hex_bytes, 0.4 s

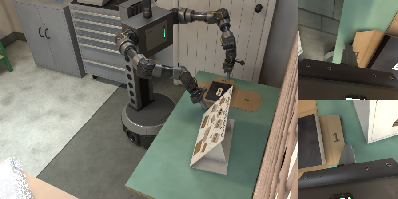R 283 1280 1410, 52 82 -24, -41 -1 -91, 0. L 493 1283 1719, 1 100 1, -41 1 -91, 0. Base. Camera 2062, -4 65 76, 100 6 0

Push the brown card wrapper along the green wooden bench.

6D1802730800800800FFF692807807800800800FFF800800800
